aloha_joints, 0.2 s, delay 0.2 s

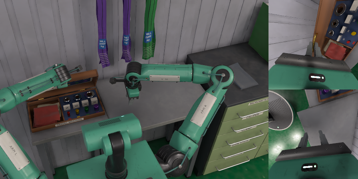R joints 145 50 -122 122 -64 79 -19, 469 -229 188, 17 2 -99, 97 -16 16, 40. L joints 134 22 -119 98 83 -58 -14, 690 57 242, 72 -5 -69, -69 5 -72, 8. Torso joints 461. Base. Camera -485 195 1282, 64 -30 -70, -40 -92 3
[2.335, 0.376, -2.075, 1.716, 1.452, -1.018, -0.236, 0.07, 2.532, 0.872, -2.135, 2.130, -1.110, 1.381, -0.334, 0.37, 0.461, 0.000, 0.000, 0.000]

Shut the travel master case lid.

[2.361, 0.409, -2.093, 1.886, 1.325, -1.034, -0.059, 0.05, 2.531, 0.872, -2.135, 2.131, -1.112, 1.380, -0.333, 0.37, 0.461, 0.000, 0.000, 0.000]
